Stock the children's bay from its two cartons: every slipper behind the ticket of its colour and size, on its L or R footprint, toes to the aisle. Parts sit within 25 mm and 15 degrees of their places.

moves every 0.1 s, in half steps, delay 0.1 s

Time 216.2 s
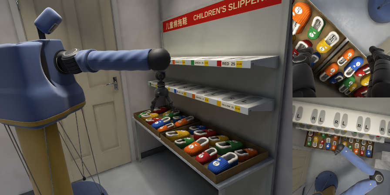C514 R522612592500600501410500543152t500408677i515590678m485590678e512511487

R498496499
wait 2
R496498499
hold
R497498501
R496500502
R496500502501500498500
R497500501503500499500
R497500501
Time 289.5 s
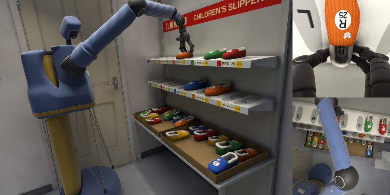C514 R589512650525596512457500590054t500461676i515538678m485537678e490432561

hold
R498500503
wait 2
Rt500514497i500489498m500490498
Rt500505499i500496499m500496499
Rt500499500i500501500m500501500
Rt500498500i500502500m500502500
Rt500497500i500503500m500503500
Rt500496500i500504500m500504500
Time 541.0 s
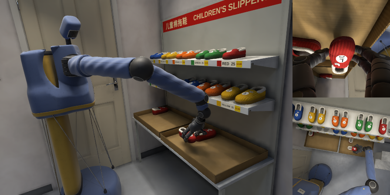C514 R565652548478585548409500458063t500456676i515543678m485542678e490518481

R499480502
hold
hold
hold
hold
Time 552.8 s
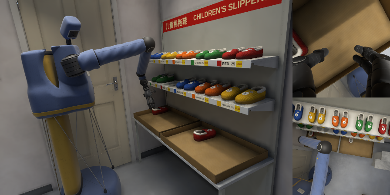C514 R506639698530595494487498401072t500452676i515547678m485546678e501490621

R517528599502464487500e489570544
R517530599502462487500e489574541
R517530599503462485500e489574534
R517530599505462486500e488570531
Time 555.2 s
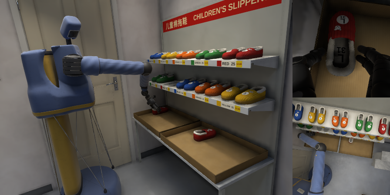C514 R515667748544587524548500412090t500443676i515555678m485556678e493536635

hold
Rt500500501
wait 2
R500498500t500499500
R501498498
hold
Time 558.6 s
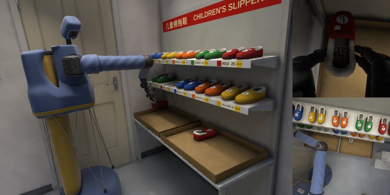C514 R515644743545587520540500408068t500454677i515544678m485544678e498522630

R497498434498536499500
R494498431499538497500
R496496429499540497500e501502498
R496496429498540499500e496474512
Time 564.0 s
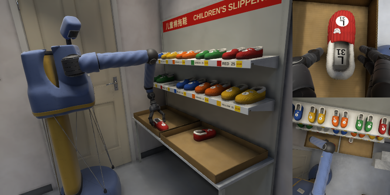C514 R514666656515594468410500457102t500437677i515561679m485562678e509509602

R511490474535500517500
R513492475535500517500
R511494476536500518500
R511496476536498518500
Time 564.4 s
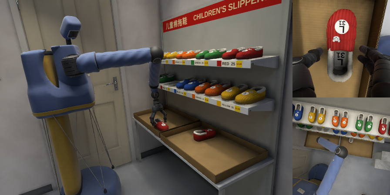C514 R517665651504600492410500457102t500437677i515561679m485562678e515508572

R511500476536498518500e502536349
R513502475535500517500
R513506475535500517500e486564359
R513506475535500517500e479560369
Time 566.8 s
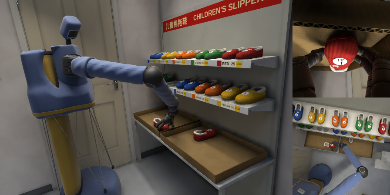C514 R524670637470574559411500455080t500446677i515549678m485549678e504536511

R497484501t500518498i500483498m500482498
R497470501
R499448502i500484498
R499432502t500519498e500464486
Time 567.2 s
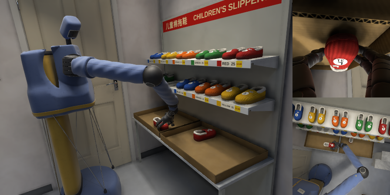C514 R524665637470575559411500455079t500446677i515548678m485548678e504532509

R499422502e496454481
R499426502e497462483
R499440502e498472489
R499460502e499482494
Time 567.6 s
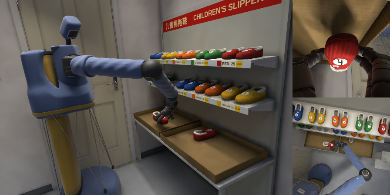C514 R524650637470575559411500455079t500446677i515548678m485548678e503523505

R499480502
hold
hold
hold
R494486501502506501500
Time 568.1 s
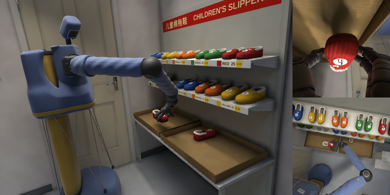C514 R524648637470575559411500455079t500446677i515548678m485548678e503522504

R491474503502514501500
R485456504500522500500
R481444506500530500500
R478434507501536498500
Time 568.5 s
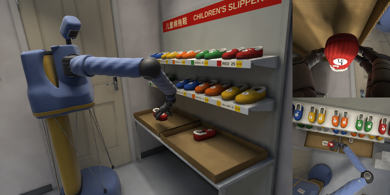C514 R522642638477574563406499466079t500446677i515548678m485548678e498521496

R475432507500538500500e470488445
R477430509500538500500e475482456
R477432509500538500500
R479430510502538501500
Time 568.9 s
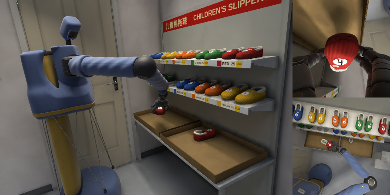C514 R518628639496575567400500494079t500446677i515548678m485548678e493518485

R476432510502538501500
R476432510500538500500
R476430510500538500500e497472493
R478430511500538500500
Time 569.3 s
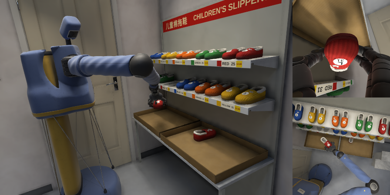C514 R514613641515574565403499523079t500446677i515548678m485548678e491514482

R478430511500538500500
R478432511500538500500
R478432511500538500500e527448545
R478432511498538499500
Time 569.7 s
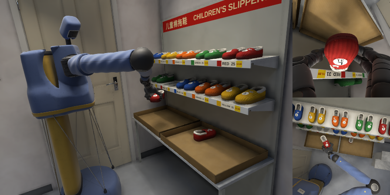C514 R510599642533574559414499550079t500446677i515548678m485548678e494505488

R478432514497538501500
R478434514497538501500
R479434512497538501500
R479434512498538499500e526382632
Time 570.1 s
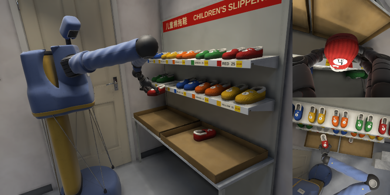C514 R506585644548574547431498572079t500446677i515548678m485548678e502486509

R482434512498538499500e513374640
R497442515496534499500e497376627
R517454521496528499500e486390602
R549474531497518501500e487438557
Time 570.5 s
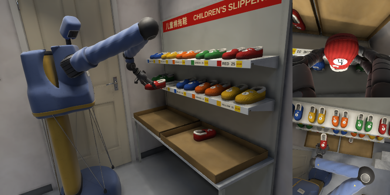C514 R505572647558574534451498587079t500446677i515548678m485548678e502460535

R575490539497508501500
R591502544
R597506545500502500500e516540499
R598506548e515538503
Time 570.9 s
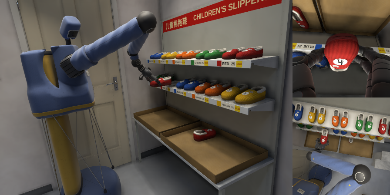C514 R522571655559575530457499590079t500446677i515548678m485548678e504462538

R597504550e520556499
R595504549e520560502
R596506547e516546511
R586510540e513536516
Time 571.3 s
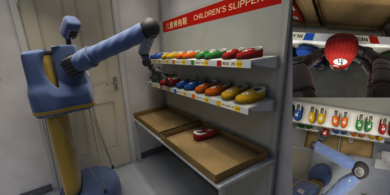C514 R543572666559575529458499591079t500446677i515548678m485548678e507471541

R569514533e511532515
R546516525
R524516514
R510510507
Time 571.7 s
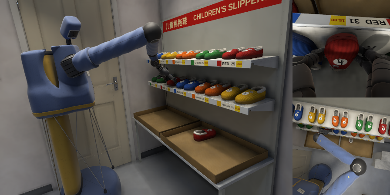C514 R557576672560575529458499591079t500446677i515548678m485548678e509475545

hold
hold
hold
hold
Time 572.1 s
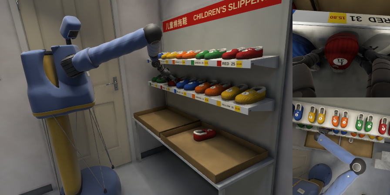C514 R558577673560574530457498590079t500446677i515548678m485548678e509476545

R499500502498500499500t500511499i500491499m500490499
Rt500502500i500498500m500498500
Rt500499500i500501500m500501500
Rt500497500i500503500m500503500
Rt500497500i500503500m500503500
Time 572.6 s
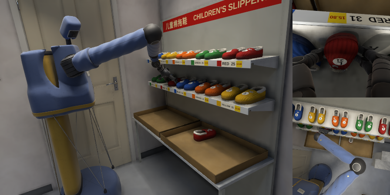C514 R558577673560574529457499590083t500444677i515550678m485549678e509476545

R497498501
R491496499
R477494491t500502500i500503500m500503500
R456492482
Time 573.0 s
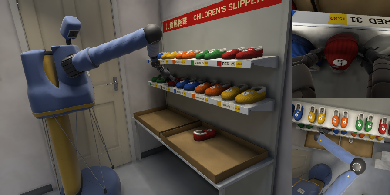C514 R556577672560574529457499590086t500442677i515552678m485551678e509476544

R433490471m500503500e494490474
R414490463e491482474
R405488459e490480476
R403490457e491480474
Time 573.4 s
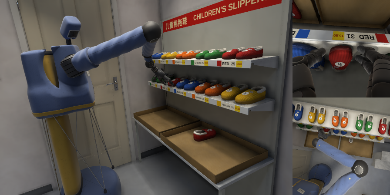C514 R539575664561574530457499590087t500444677i515554678m485554678e507472539

R412494459499496502500e490486472
R431500460498492503500
R460512463495484507500
R487522467493478510500
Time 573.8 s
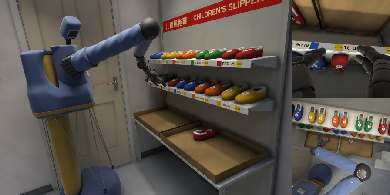C514 R525576655557575533451499587087t500444677i515554678m485554678e505471530

R504532466492470512500
R514536466491466513500
R518538466491464513500e478548405
R518538466491464513500
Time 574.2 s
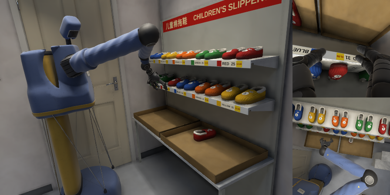C514 R527584647542582539432500574087t500444677i515554678m485554678e502481511

R518536466490464510500
R517536468489464509500
R518536466489464509500
R518536466489464509500e493516478
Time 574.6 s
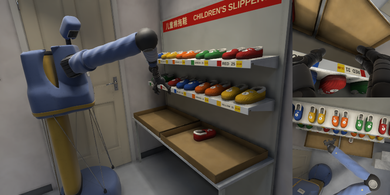C514 R531593640525588541415499553087t500444677i515554678m485554678e499487502

R517538465488464506500e497510491
R515538467487464505500
R517536468485466504500
R517536468485466504500
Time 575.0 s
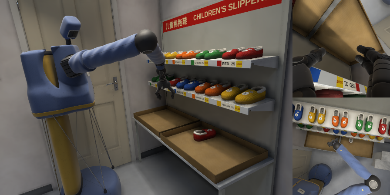C514 R535602632510593536404499528087t500444677i515554678m485554678e499488502

R516536470486466503500
R515538467484466501500
R515536467484464501500e513492533
R514536469484464501500
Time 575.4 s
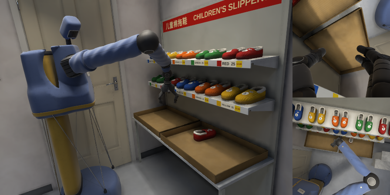C514 R539611625500596528400499502087t500444677i515554678m485554678e502487507

R516536470484466499500
R516536470485466497500
R515536467485464497500
R514538466485464494500e516522530
